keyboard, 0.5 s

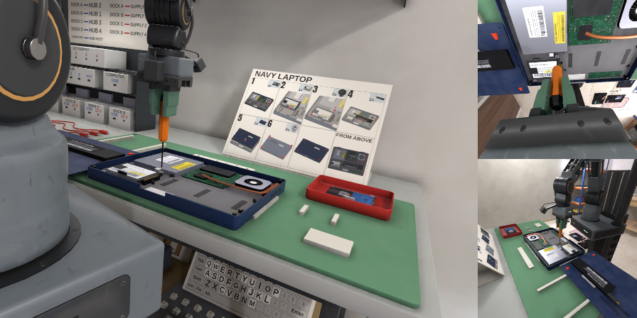R -143 95 653, 0 100 1, 93 0 -36, 18. Base. Camera 257, 3 27 96, 99 -12 0

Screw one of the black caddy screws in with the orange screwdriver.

> f4 x9
